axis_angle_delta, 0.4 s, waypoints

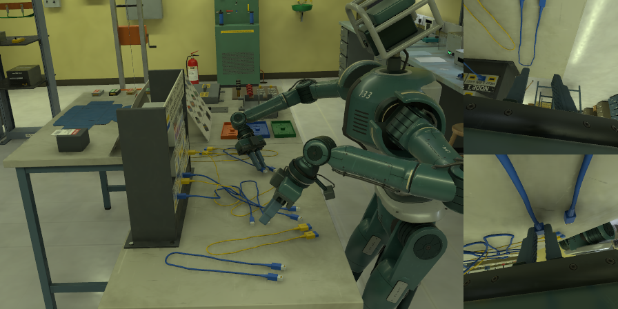R 401 -327 888, -39 59 -71, -83 -55 0, 13. L 421 370 1059, 56 -14 -82, 26 97 1, 37. Base. Camera 481 1387 1615, 2 -93 -37, -100 0 -3

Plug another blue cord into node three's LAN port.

right position: 1.5 0.8 7.1; rotation: -0.02 -0.02 -1.00 10.7; gripper: 0.0
left position: 0.0 0.0 0.0
base: 0.0 0.0 0.0
